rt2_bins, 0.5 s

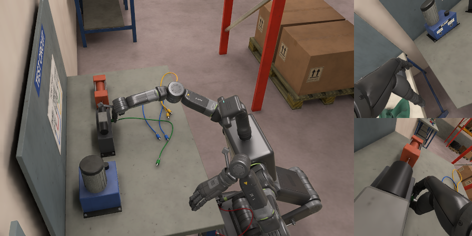R 696 -418 905, 19 -2 -98, -10 -99 0, 10, tips 12 34 123, 23 59 126, 6 58 125, -10 43 56, -22 42 51. L 385 351 1116, 0 0 -100, -100 0 0, 96, tips 15 12 123, 21 -106 124, 4 -106 125, -13 -107 122, -28 -104 102. Base. Camera 677 1102 2264, -16 -72 -67, -98 21 1

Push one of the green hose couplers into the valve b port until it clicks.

0 121 123 129 128 116 128 255 128 128 128 128 128 128 128 128 128 128 128 128 128 128 128 130 128 127 128 129 128 0 128 128 128 128 128 128 128 128 128 128 128 128 128 128 128 128 128 128
